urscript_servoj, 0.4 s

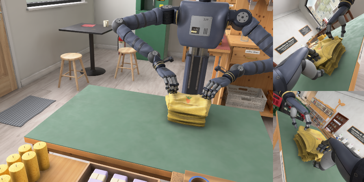R joints 75 52 -110 115 0 -22 77, 495 -78 80, 26 28 -93, 63 68 38, 40, tips 15 20 124, 21 74 125, 4 74 126, -13 74 122, -28 76 109. L joints 25 54 -59 120 3 -25 50, 483 107 73, 39 -31 -87, -68 53 -50, 40, tips 15 -20 124, 21 -74 125, 4 -74 126, -13 -75 122, -28 -77 109. Torso joints 697. Base. Camera 1591 76 583, -86 -28 -43, -32 95 3
servoj([1.3066, 0.8994, -1.9199, 2.0144, 0.0026, -0.3845, 1.3394]) # right
rq_move(150) # right
set_thumb([0.015, 0.020, 0.124]) # right
set_index([0.021, 0.074, 0.125]) # right
set_middle([0.004, 0.074, 0.126]) # right
set_ring([-0.013, 0.074, 0.122]) # right
set_little([-0.028, 0.076, 0.109]) # right
servoj([0.4292, 0.9511, -1.0270, 2.0889, 0.0536, -0.4413, 0.8705]) # left
rq_move(149) # left
set_thumb([0.015, -0.020, 0.124]) # left
set_index([0.021, -0.074, 0.125]) # left
set_middle([0.004, -0.074, 0.126]) # left
set_ring([-0.013, -0.075, 0.122]) # left
set_little([-0.028, -0.077, 0.109]) # left
set_torso([0.697])
set_base([0.000, 0.000, 0.0000])

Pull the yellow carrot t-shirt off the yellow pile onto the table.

servoj([1.3077, 0.8945, -1.9199, 2.0100, 0.0054, -0.3844, 1.3395]) # right
rq_move(171) # right
set_thumb([0.016, 0.027, 0.123]) # right
set_index([0.021, 0.070, 0.124]) # right
set_middle([0.004, 0.072, 0.125]) # right
set_ring([-0.013, 0.068, 0.122]) # right
set_little([-0.028, 0.070, 0.109]) # right
servoj([0.4382, 0.9470, -1.0317, 2.0832, 0.0609, -0.4418, 0.8667]) # left
rq_move(168) # left
set_thumb([0.016, -0.027, 0.123]) # left
set_index([0.021, -0.071, 0.124]) # left
set_middle([0.004, -0.071, 0.125]) # left
set_ring([-0.013, -0.069, 0.122]) # left
set_little([-0.028, -0.071, 0.109]) # left
set_base([0.000, 0.000, -0.0002])
